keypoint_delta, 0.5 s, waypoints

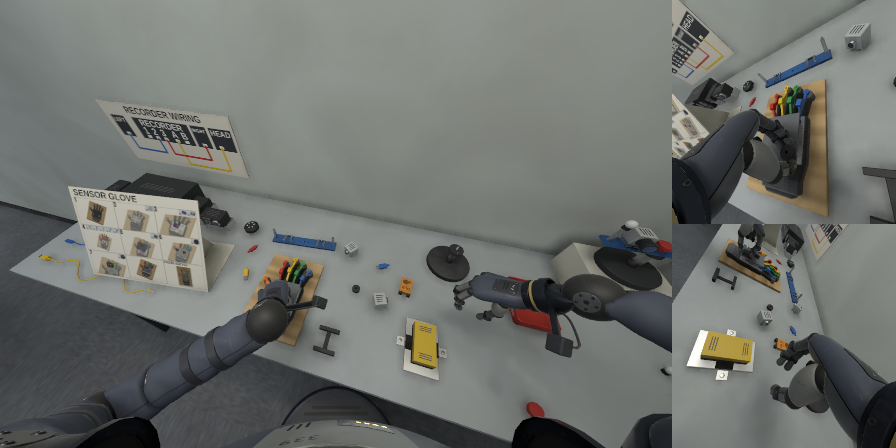R 329 545 211, 0 100 0, -77 1 64, 30, tips 15 24 125, 24 70 125, 7 70 125, -10 40 66, -21 39 60. L -139 621 251, 0 100 0, 27 0 -96, 21, tips 15 -26 125, 24 -62 126, 6 -63 126, -10 -40 66, -21 -39 60. Base. Head 0 48. Camera 688, 0 74 67, 100 0 0

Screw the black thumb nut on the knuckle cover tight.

R500500500503500497497500503t500500500i500499500m500500500r500500500l500501499 L501501500484499516516499483t501488497i499505498m500504498r500500495l501499496 B500500500
